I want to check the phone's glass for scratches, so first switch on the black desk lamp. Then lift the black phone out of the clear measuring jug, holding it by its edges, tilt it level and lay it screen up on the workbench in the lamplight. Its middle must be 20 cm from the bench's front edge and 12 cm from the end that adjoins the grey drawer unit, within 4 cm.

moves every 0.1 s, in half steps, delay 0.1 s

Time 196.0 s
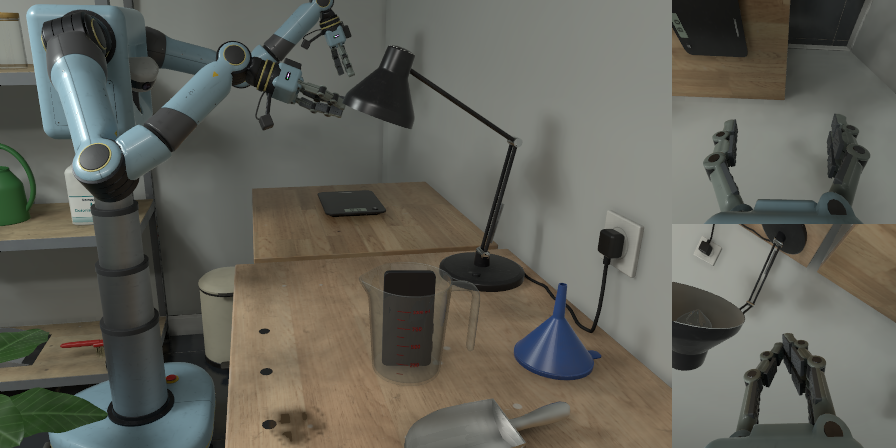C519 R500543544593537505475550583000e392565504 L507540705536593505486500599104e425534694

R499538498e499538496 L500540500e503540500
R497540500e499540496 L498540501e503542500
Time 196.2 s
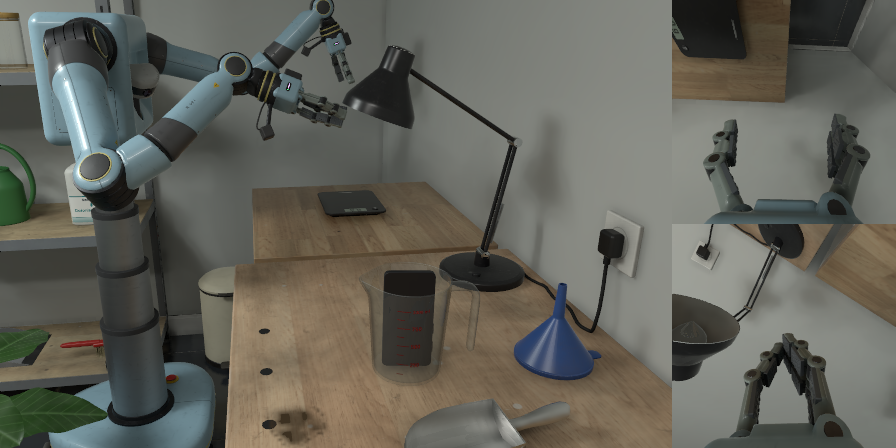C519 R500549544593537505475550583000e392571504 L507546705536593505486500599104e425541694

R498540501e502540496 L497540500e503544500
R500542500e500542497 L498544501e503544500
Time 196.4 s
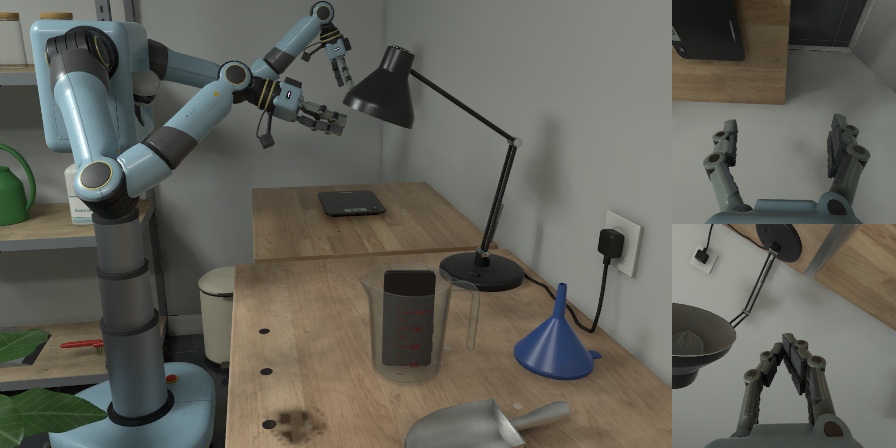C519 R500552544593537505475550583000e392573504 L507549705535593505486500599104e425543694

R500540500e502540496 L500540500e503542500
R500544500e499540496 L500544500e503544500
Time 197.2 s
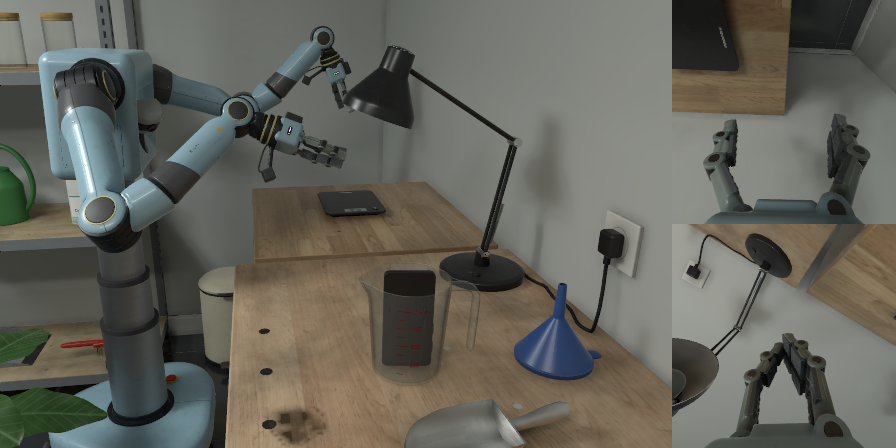C519 R500570544593537505475550583000e392591502 L507567705535593505486500599104e426564694

R500540500e502536493 L501550502500500503500e506546501
R500544500e501538492 L503556500e504550502
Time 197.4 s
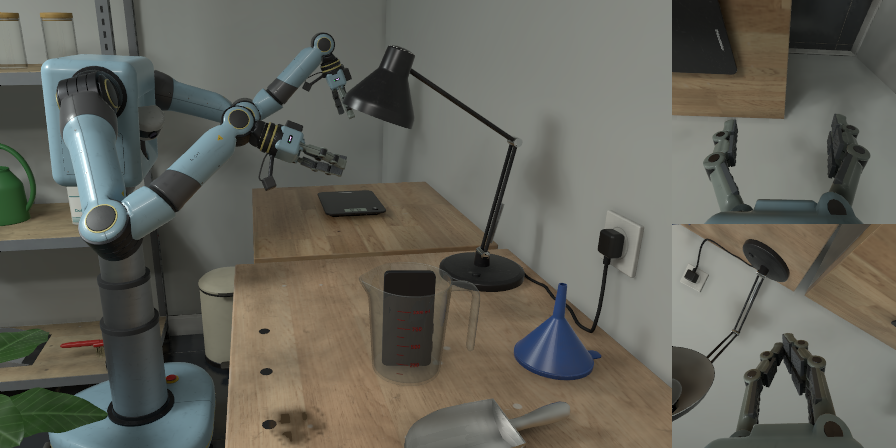C519 R500575544593537505475550583000e392594501 L507572705535594505486500599104e427569694

R500544500e501538492 L504558502500500503500e504552502
R498546501e501538492 L503562500500500503500e503554500
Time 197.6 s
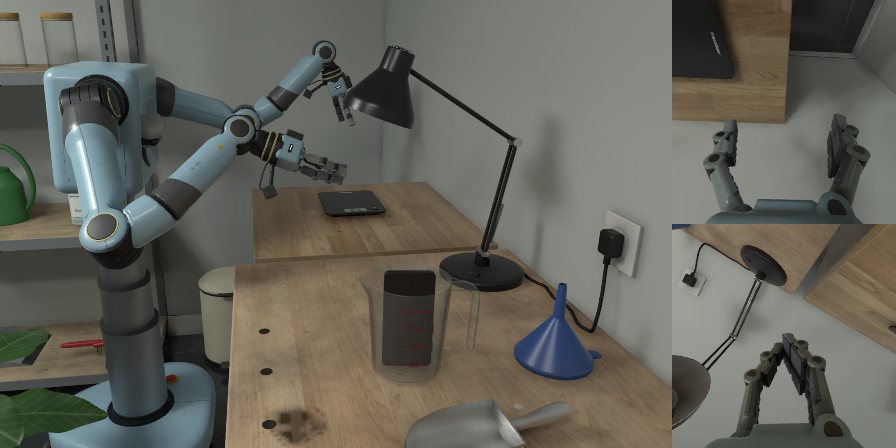C519 R501578544593537505475550583000e392596501 L508577705534594505486500599104e427572694

R497544500e501536492 L503560500500500503500e503554500
R497542500e501534492 L503562500500500503500e503554500
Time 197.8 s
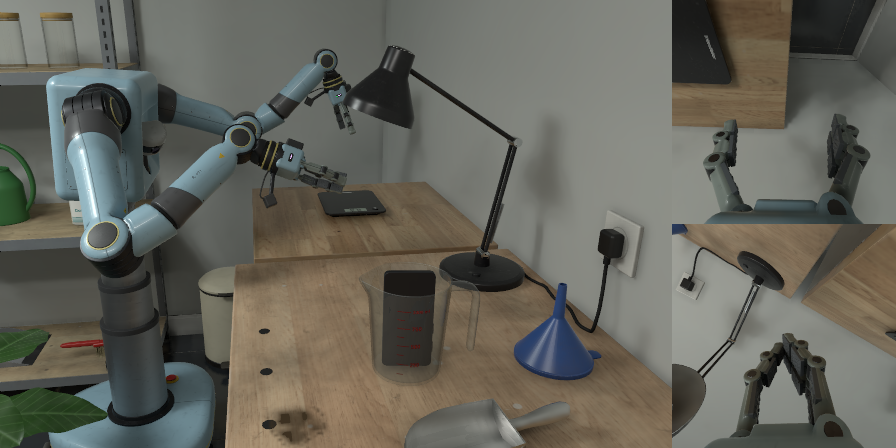C519 R500584544593537505475550583000e392602499 L508585705533594505486500599104e427580694

R500540500e502532490 L503558500500500503500e504552502
R500544500e502534490 L503564500500500503500e503554500
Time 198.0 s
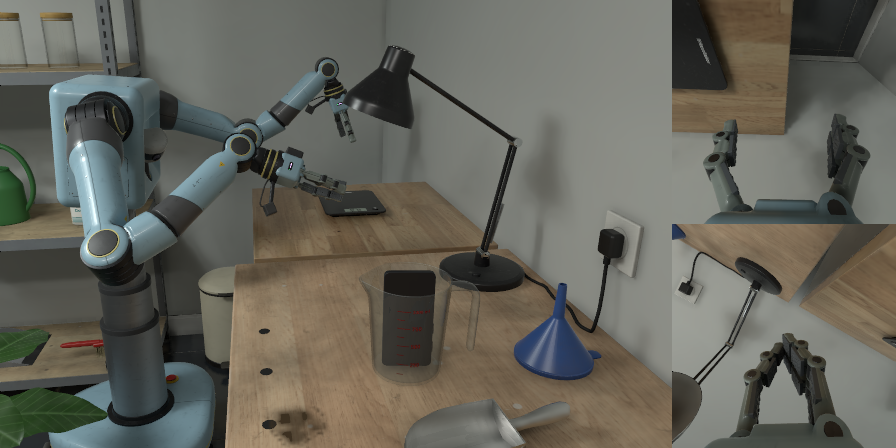C519 R500588544593537505475550583000e392606498 L508591705532595504486500599104e428585694

R500544500e501532489 L503562500500500503500e504554502
R497538500e503528487 L501560502500500503500e504552502
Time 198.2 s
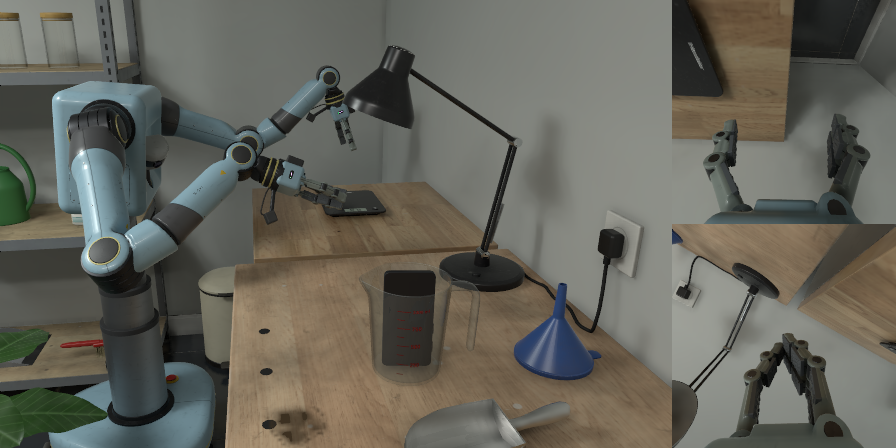C519 R500593544593537505475550583000e392609497 L509598705531595504486500599104e428591694

R498530501e504524486 L501550502500500503500e507546502
R498522501e507518487 L501538502500500503500e507538502
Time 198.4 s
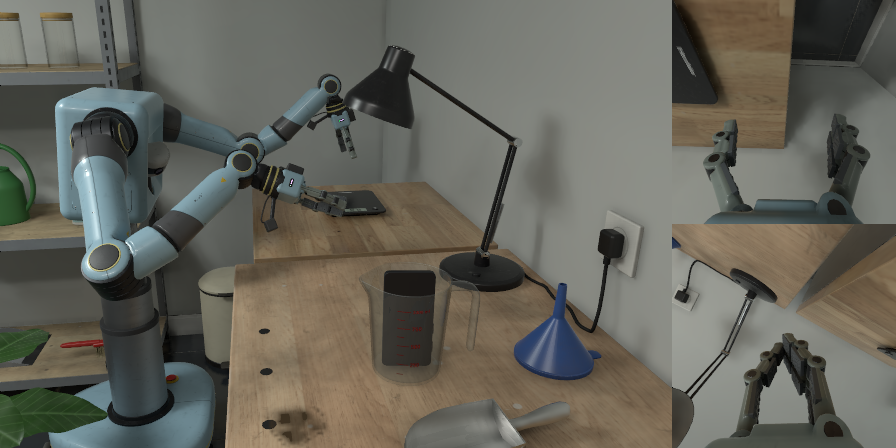C519 R500596544593537505475550583000e392610497 L509602705530595504486500599104e429594694

R500514500e504510489 L500522500e506524501
hold
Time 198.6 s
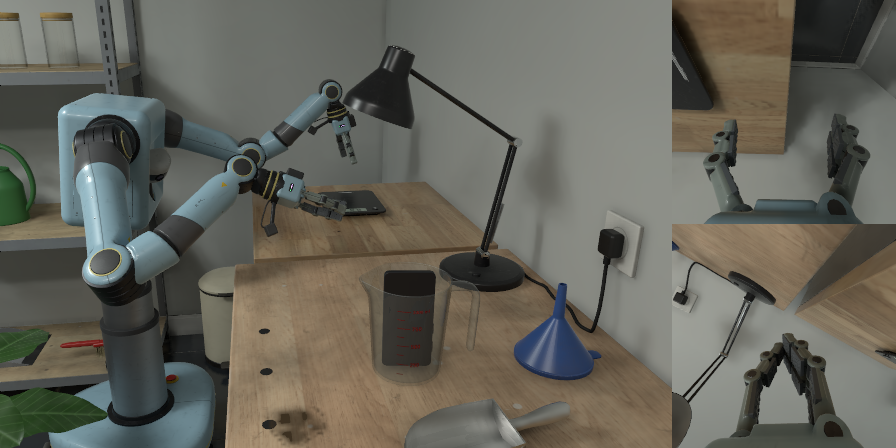C519 R500598544593537505475550583000e393613495 L509606706529596504486500599104e430599695

hold
R497500500 L500502500
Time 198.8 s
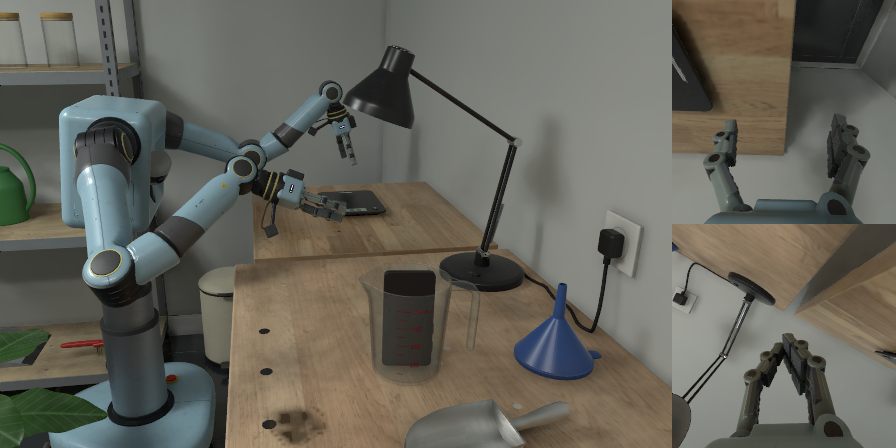C519 R500598544593537506475550583000e393613495 L509606705529596504486500599104e430599694

hold
hold
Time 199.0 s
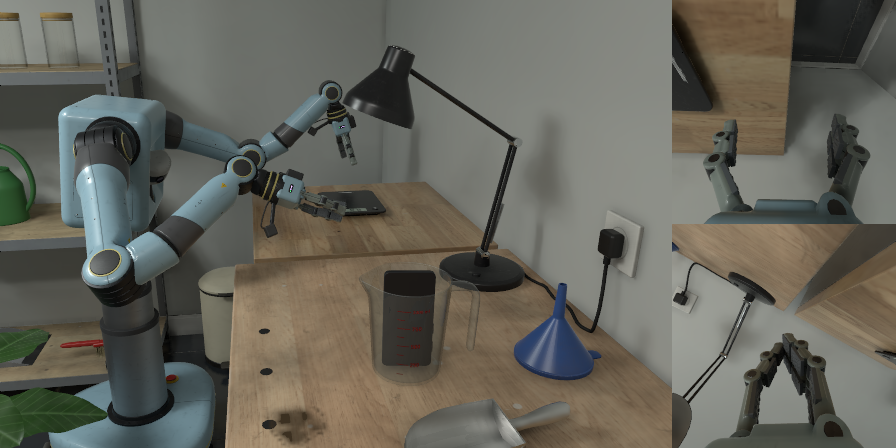C519 R500598544593537505475550583000e393612494 L509607705529596504486500599104e430599694

R508500494503502500500 L497500500
R520500484506506501500
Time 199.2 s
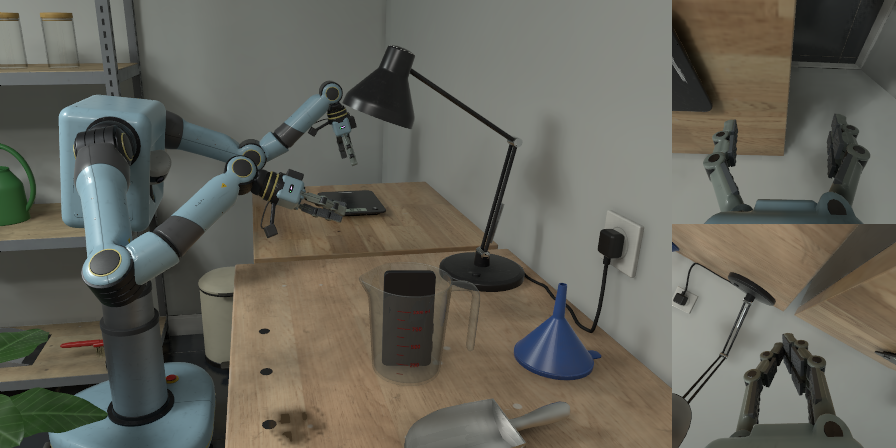C519 R501598544593537505476550583000e394613495 L509607705529596504486500599104e430599694

R539500469513512503500
R553500454517516505500
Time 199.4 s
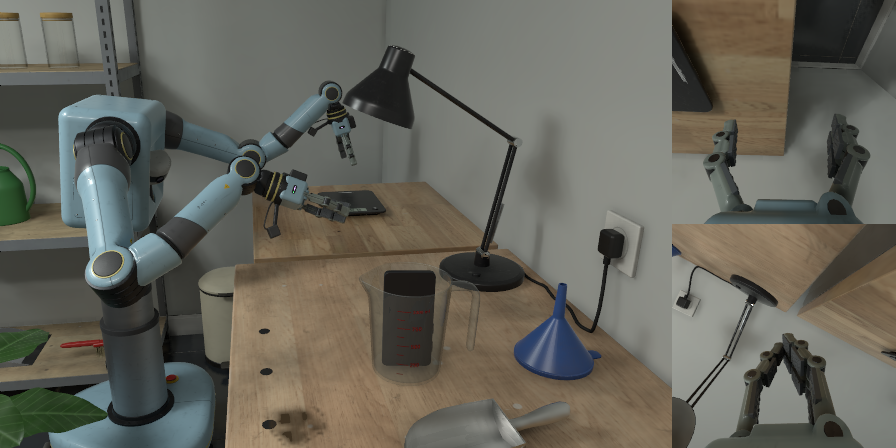C519 R503598542593537504477548585000e394613496 L509607705529596504486500599104e429599694

R568500440518520506500
R576498431519522508500
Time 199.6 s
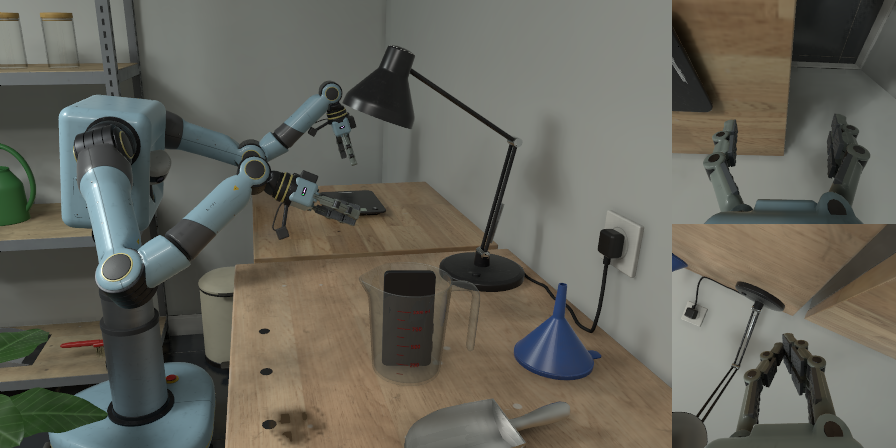C519 R511598535592540500483540590000e400617500 L509607705529596504486500599104e429599694

R580496428523524510500
R579494426523524510500
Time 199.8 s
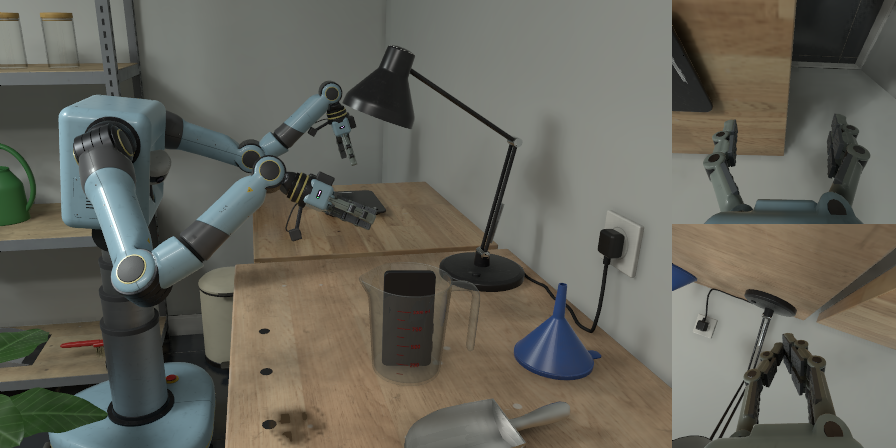C519 R520598528590543496489532594000e407617505 L509607705529596504486500599104e429599694

R578494424523524510500
R578494424523524510500
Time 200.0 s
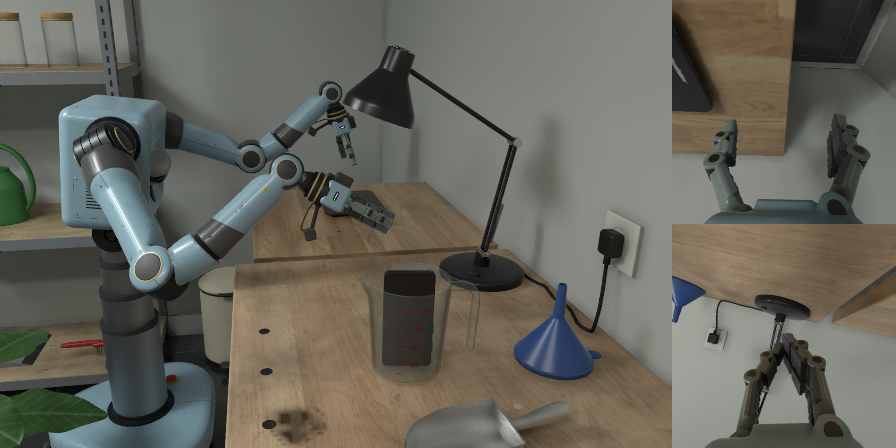C519 R528598520588547492495524597000e414616509 L509607705529596504486500599104e429599694

R577496427523524510500
R575500434523526510500
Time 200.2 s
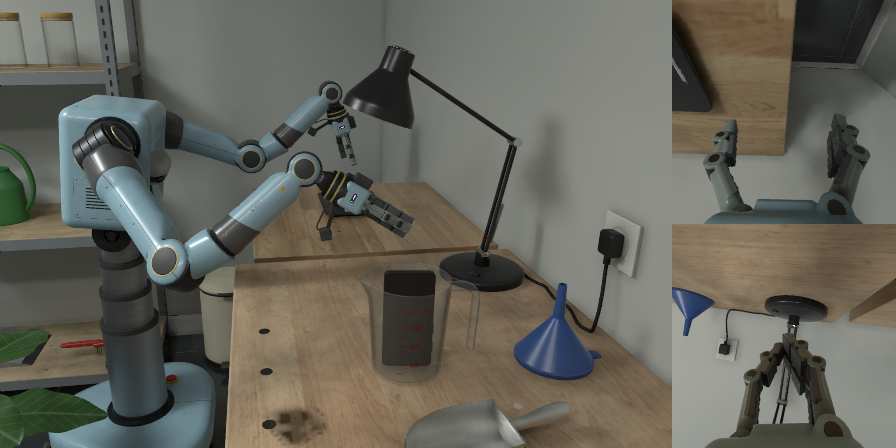C519 R534597515586550491500518598000e418615512 L509607705529596504486500599104e429599694

R575510447523528510500
R574518461520528509500
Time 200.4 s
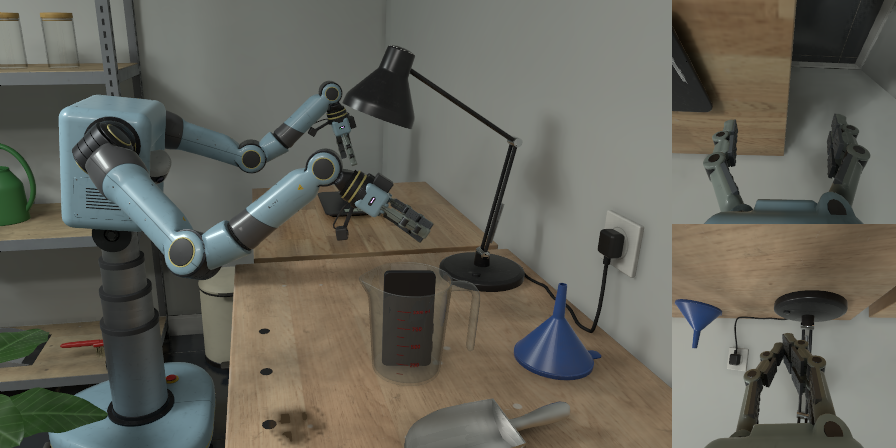C519 R544598507582556487511507599000e429609520 L509607705529596504486500599104e429599694

R568526479515526506500
R556528493511522504500
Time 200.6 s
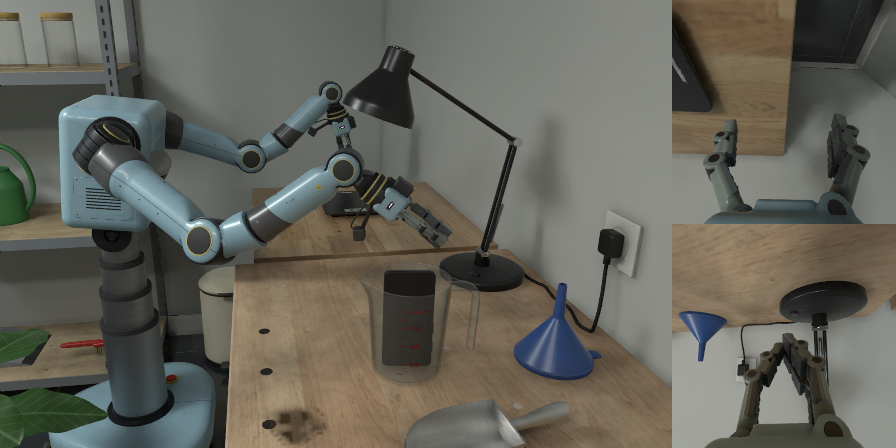C519 R551601505579559484519502598000e436604526 L509607705529596504486500599104e429599694

R541524503505516503500
R525516506503510503500
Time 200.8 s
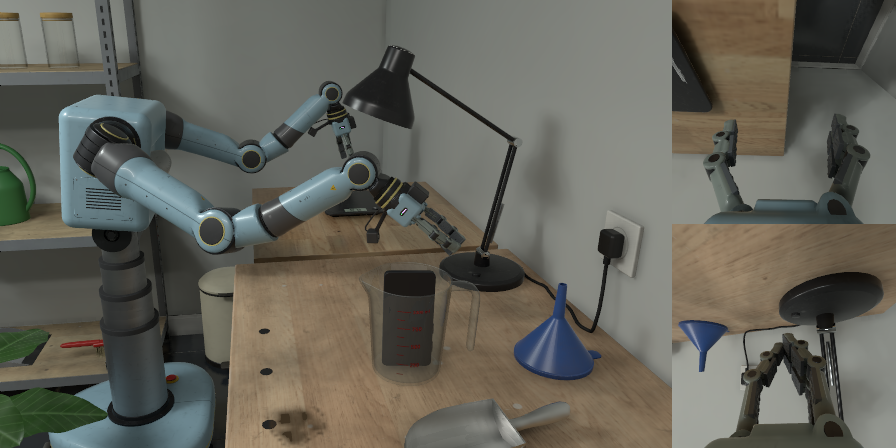C519 R555604505577561481524500597000e438602528 L509607705529596504486500599104e429599694

R511508504
hold
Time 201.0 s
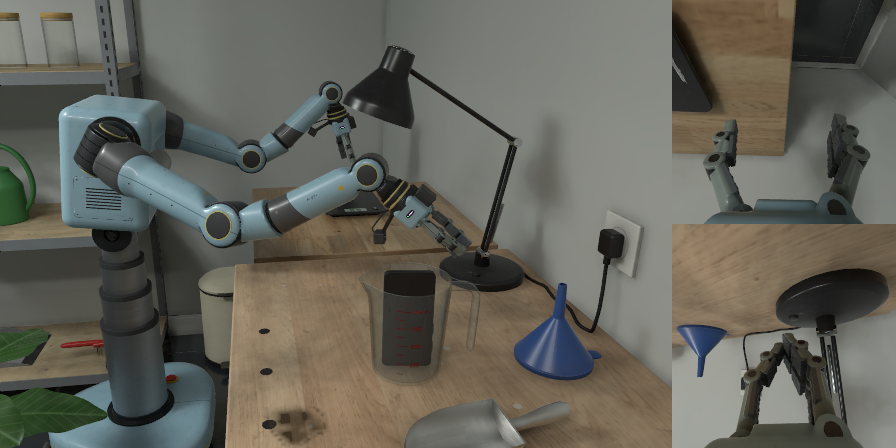C519 R557606506576562480526499596000e441599532 L509607705529596504486500599104e429599694

hold
hold
hold
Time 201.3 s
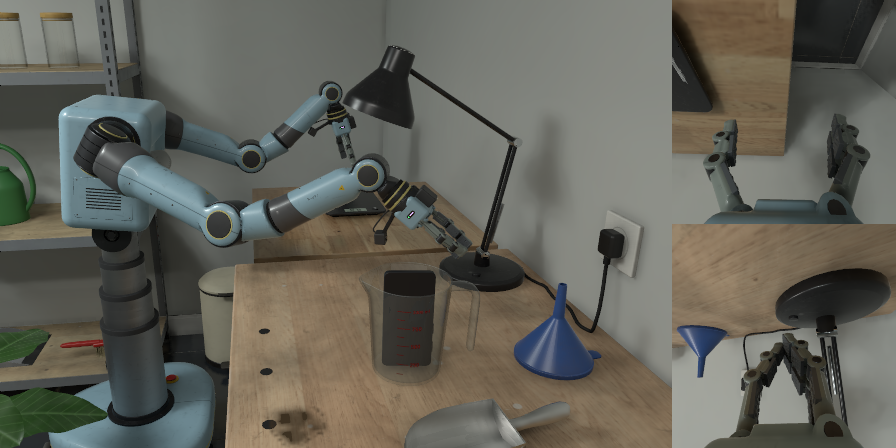C519 R557606506576562479527500596000e441600532 L509607705529596504486500599104e429599694

hold
hold
R497496500
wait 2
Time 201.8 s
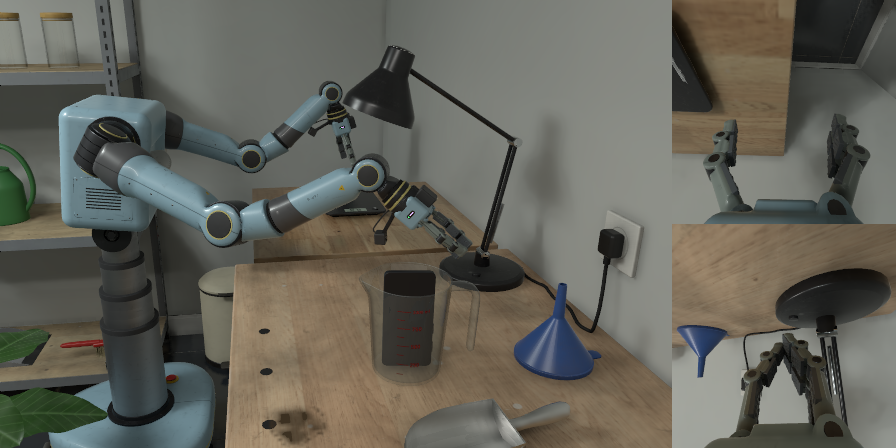C519 R557605506576562479527500596000e441600532 L509607705529596504486500599104e429599694

R500500500
hold
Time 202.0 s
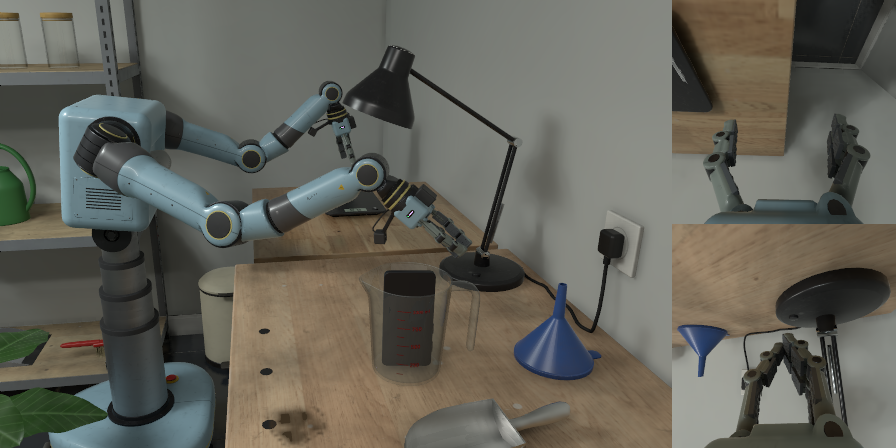C519 R557605506576562479527500596000e441600532 L509607705529596504486500599104e429599694

R508504501
R519508498
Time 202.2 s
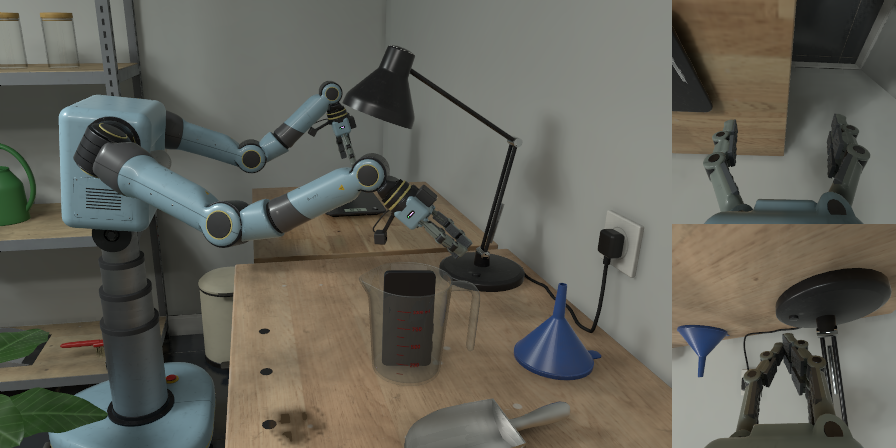C519 R557605506576562479527500596000e441599532 L509607705529596504486500599104e429599694

R534516498
R542522497
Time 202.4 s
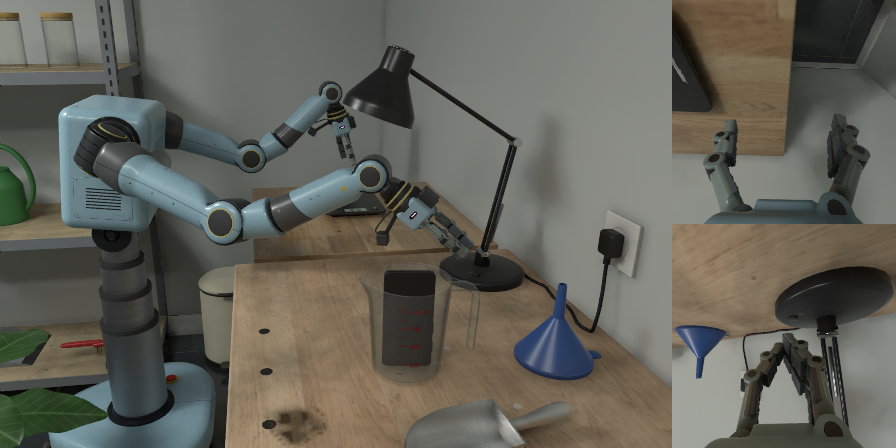C519 R560607505576562479527500596000e443596534 L509607705529596504486500599104e429599694

R536526500
R522524498
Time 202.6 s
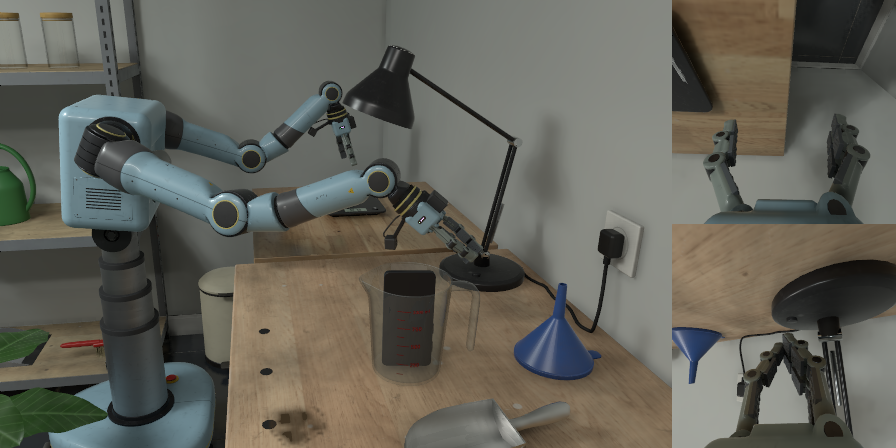C519 R564610505576562479527500596000e446590536 L509607705529596504486500599104e429599694

R510524500499500498500
R503520500
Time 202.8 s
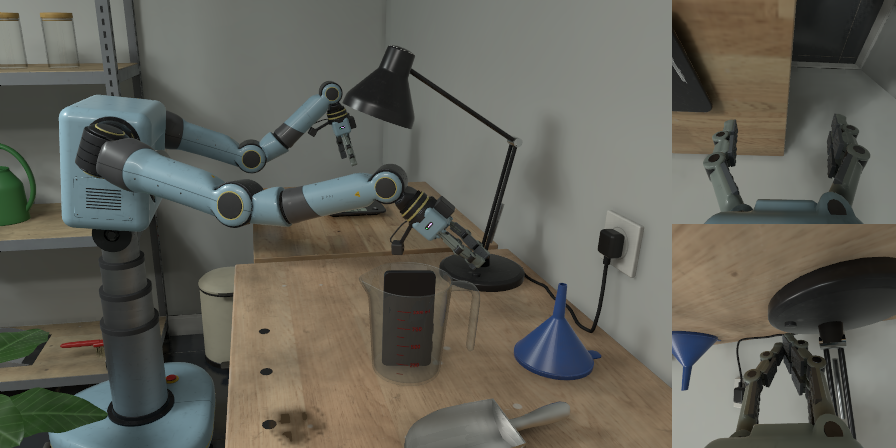C519 R566612505576562479526500596000e447589537 L509607705529596504486500599104e429599694

R500518500
hold
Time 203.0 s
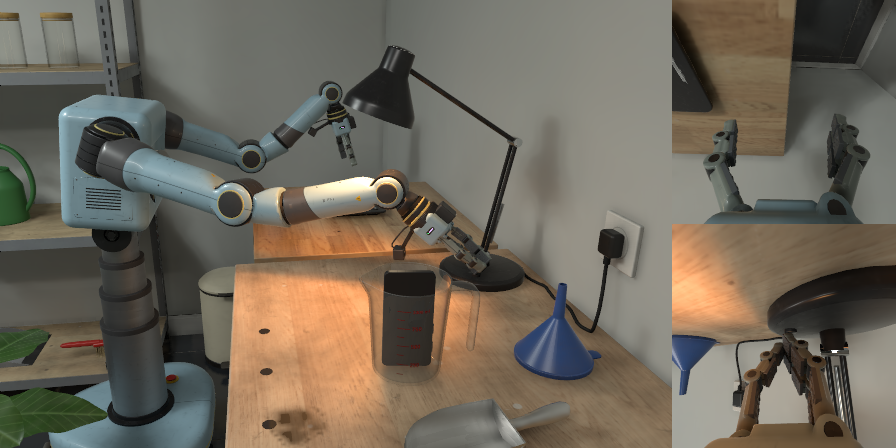C519 R567614505576561479526500596000e446590537 L509607705529596504486500599104e429599694

R499502498
R497490500
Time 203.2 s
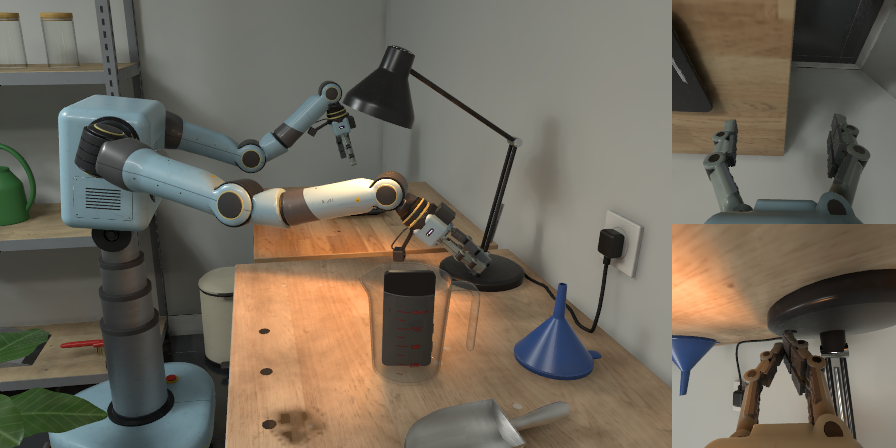C519 R567614505577561479526500596000e446590537 L509607705529596504486500599104e429599694

R491470502
R484454505
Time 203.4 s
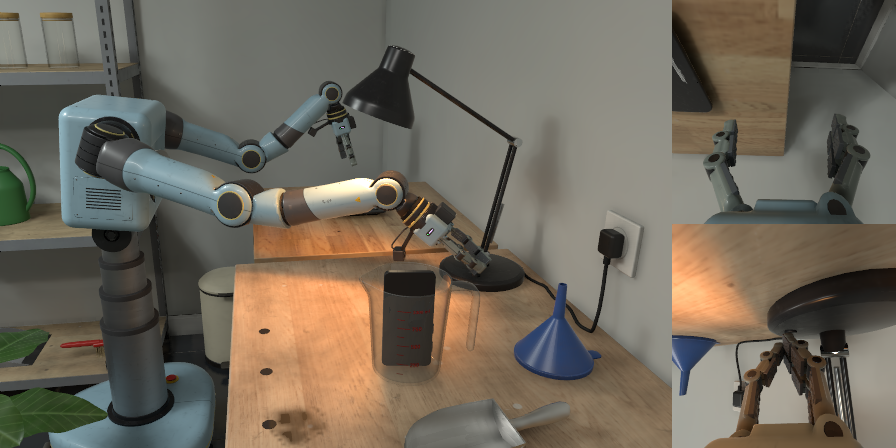C519 R567613505576561479526500596000e446590537 L509607705529596504486500599104e429599694

R478458505
R481474505
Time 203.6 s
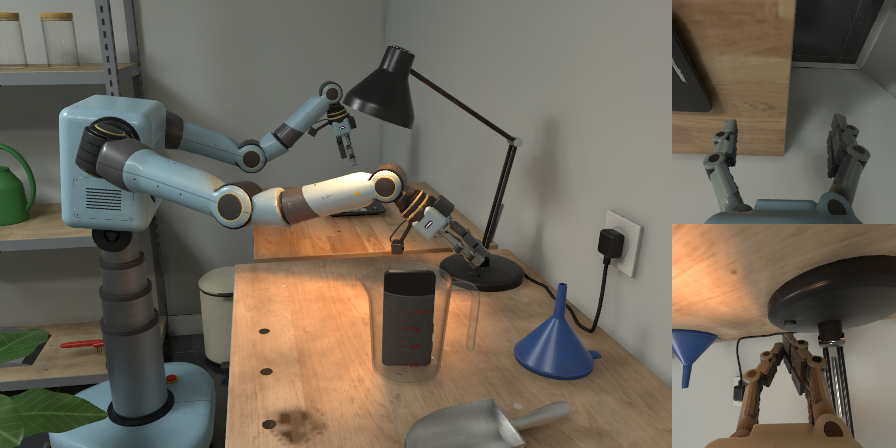C519 R565608506576561479527500596000e445592536 L509607705529596504486500599104e429599694

R490488503
R494494502
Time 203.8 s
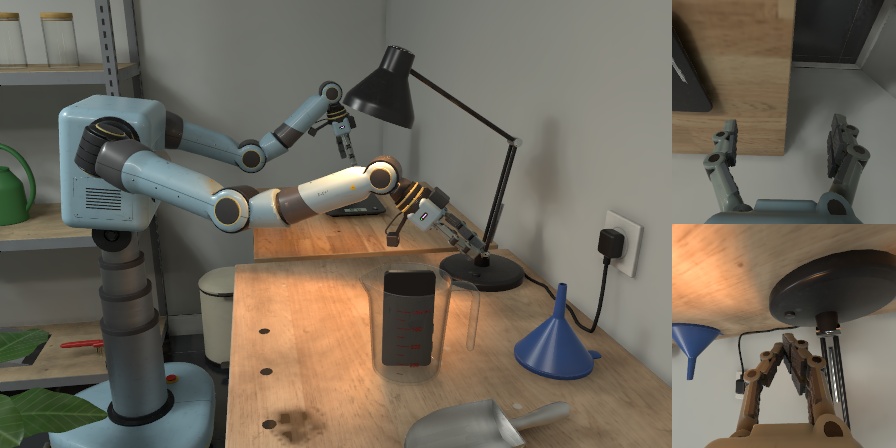C519 R563606506576561479527500596000e445593535 L509607705529596504486500599104e429599694

hold
hold
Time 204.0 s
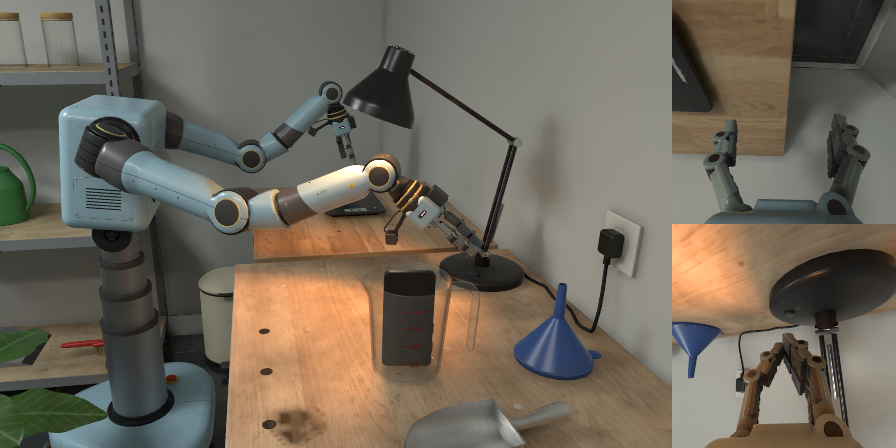C519 R563605506576561479527500596000e445594535 L509607705529596504486500599104e429599694

R496492488499506498500
R486486473497512497500
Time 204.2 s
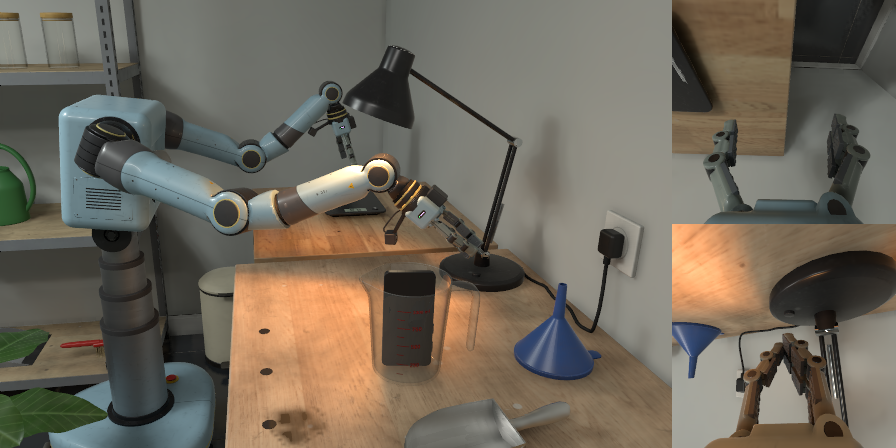C519 R562606506576561479527500596000e445594535 L509607705529596504486500599104e429599694

R474476452493520495500
R467470434491528492540
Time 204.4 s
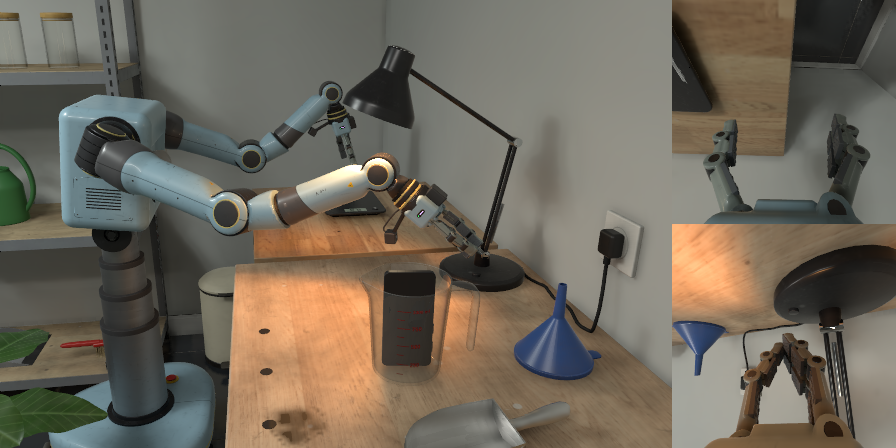C519 R561604503576560474532501595000e443595534 L509607705529596504486500599104e429599694

R463464425490532490540
R463460425490534490540
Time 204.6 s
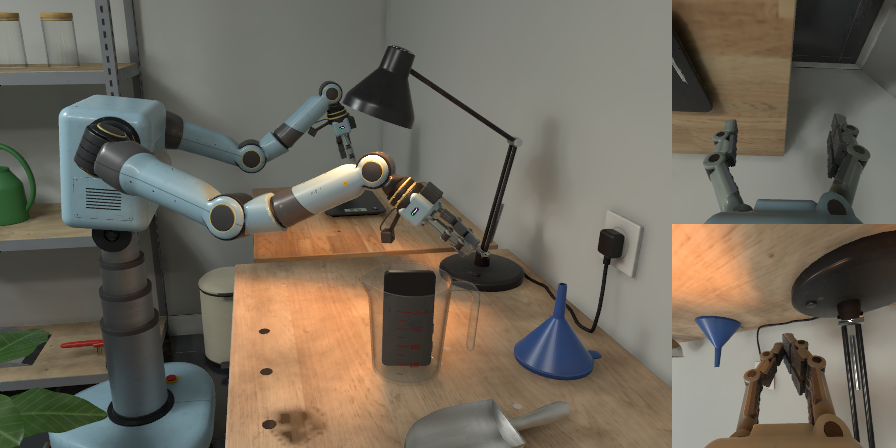C519 R557601495574557464542503591001e442597531 L509607705529596504486500599104e429599694

R462458428488536489540
R462458430488536489540
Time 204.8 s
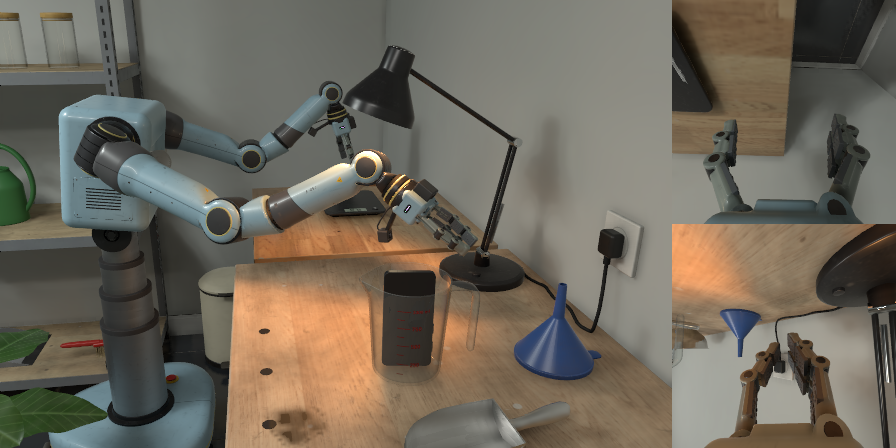C519 R554596488571553454552504585025e441597530 L509607705529596504486500599104e429599694

R463460432488536489540
R464460434487536487536
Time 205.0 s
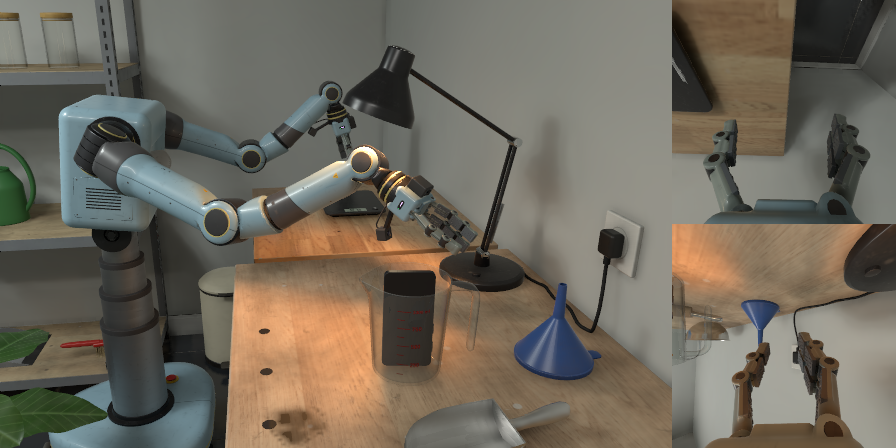C519 R550592481567548443562506578053e441597529 L509607705529596504486500599104e429599694

R466462435489536486500
R464462436489536486500
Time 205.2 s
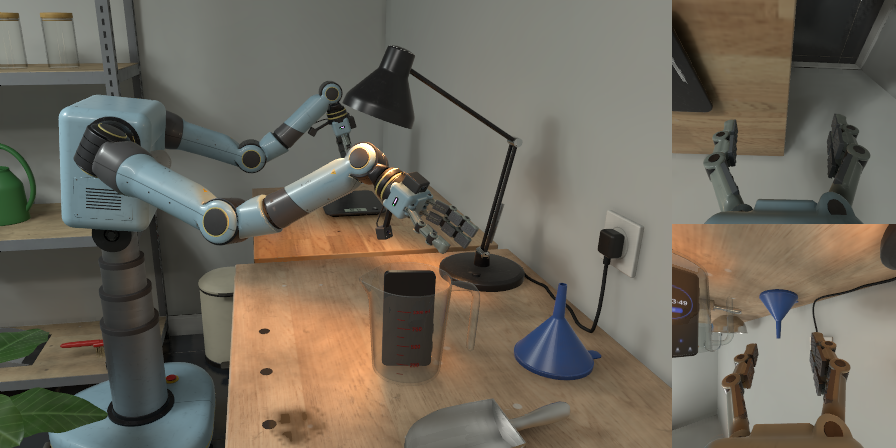C519 R547589476563544436570506572074e441597529 L509607705529596504486500599104e429599694

R463464435489536486500
R461466436489536486500
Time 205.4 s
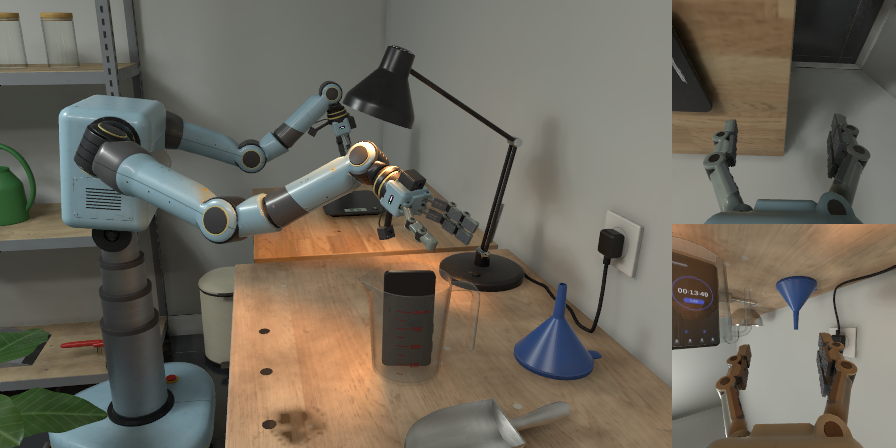C519 R544586469556538427578504562082e441596528 L509607705529596504486500599104e429599694

R460470435489536486500
R457474434489536486500
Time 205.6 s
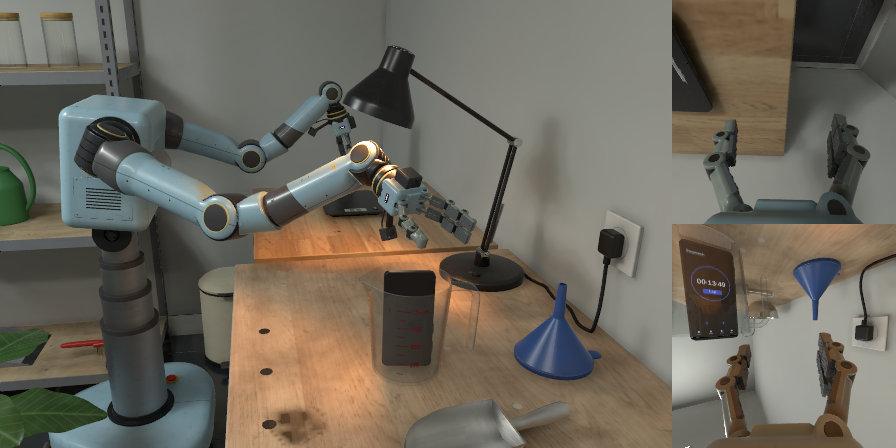C519 R540582462548533419585503552082e441594528 L509607705529596504486500599104e429599694

R455480431489534486500
R451484429489534486500
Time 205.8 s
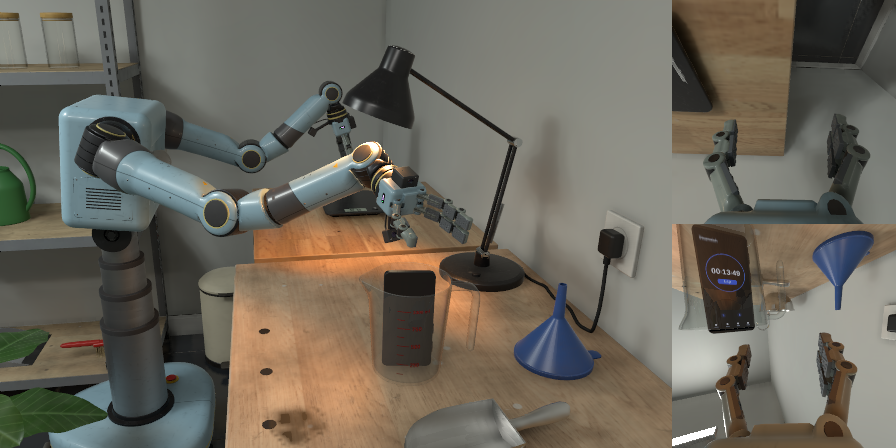C519 R536580455539527412591500541082e442591527 L509607705529596504486500599104e429599694

R448492426490534485500
R448498429492532483500
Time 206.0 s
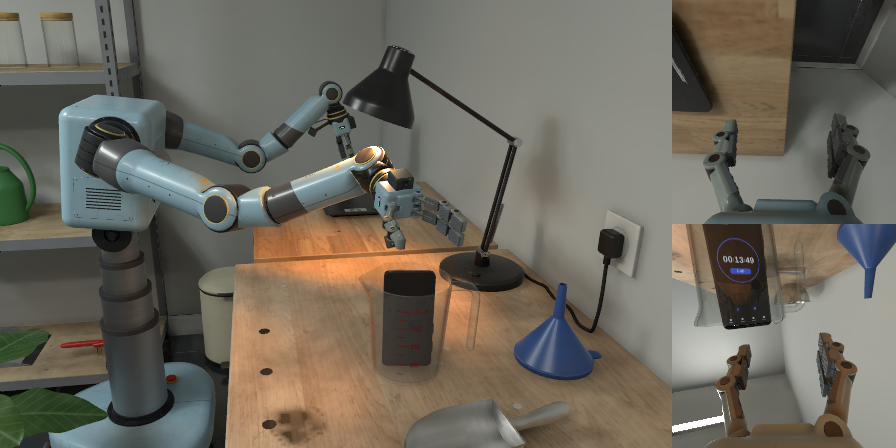C519 R532578448530522407595497530082e442588526 L509607705529596504486500599104e429599694

R458502444494524487500
R470504463497516493500
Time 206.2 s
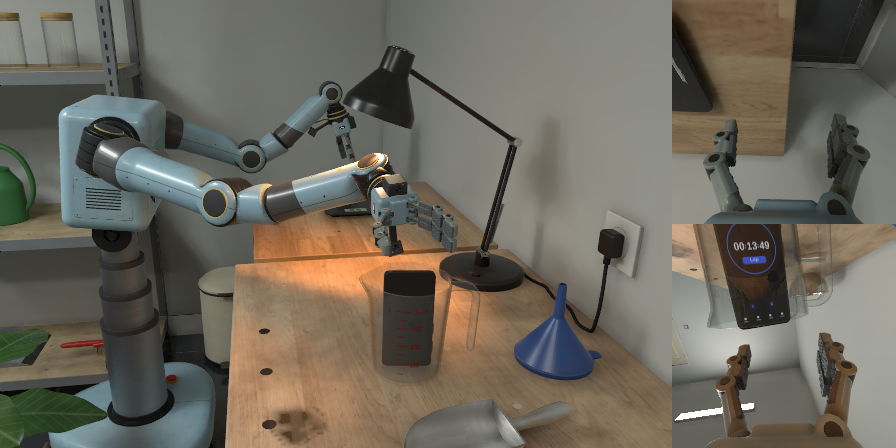C519 R526578440520518404598492519082e443585525 L509607705529596504486500599104e429599694

R483502483
hold
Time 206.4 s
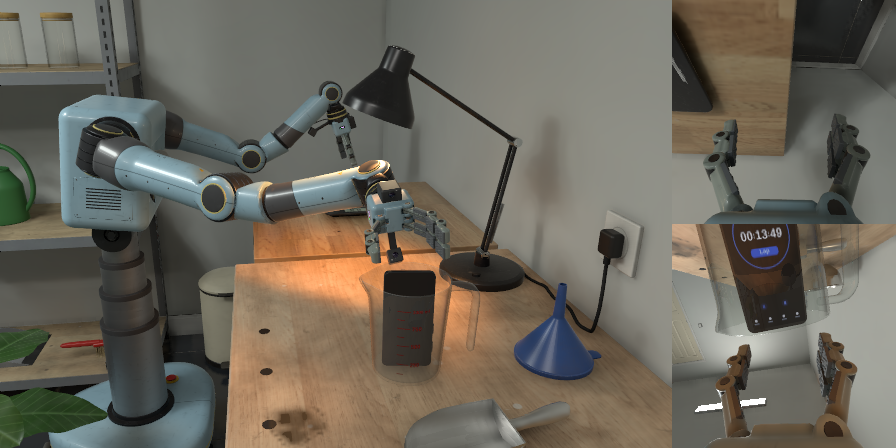C519 R523579436514516402599489512082e443582524 L509607705529596504486500599104e429599694

hold
hold
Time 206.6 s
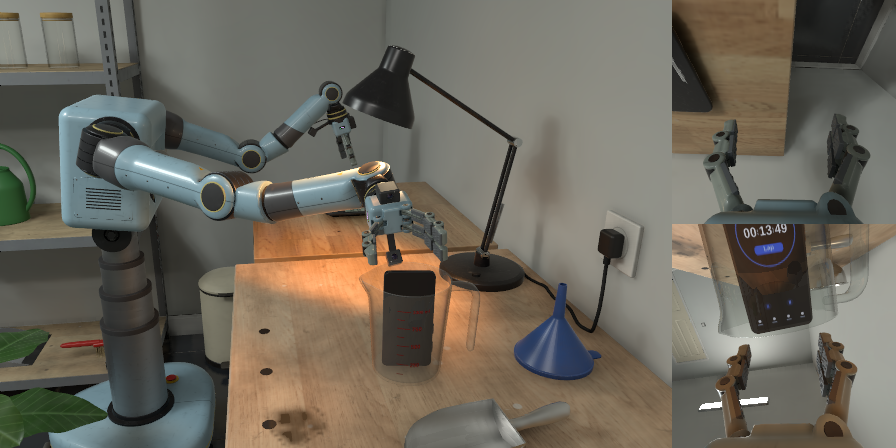C519 R522578435514516402599489512082e442582524 L509607705529596504486500599104e429599694

R500500500
hold
hold
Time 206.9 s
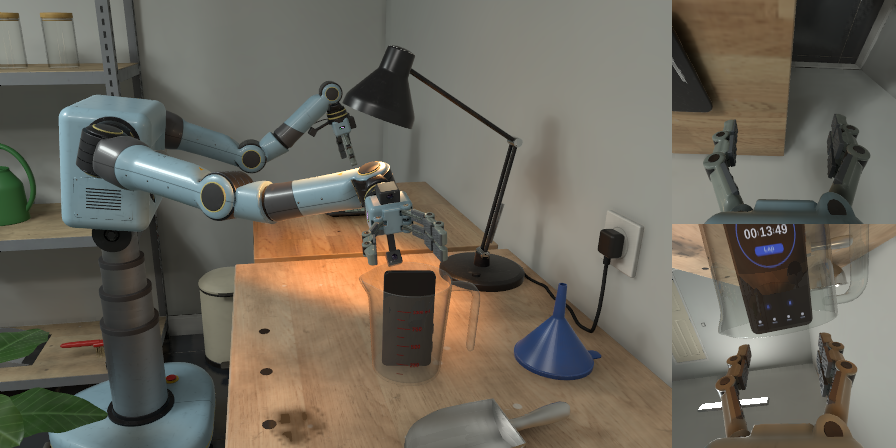C519 R522579435514516402599489512082e443582524 L509607705529596504486500599104e429599694

hold
R500500500
R500504497
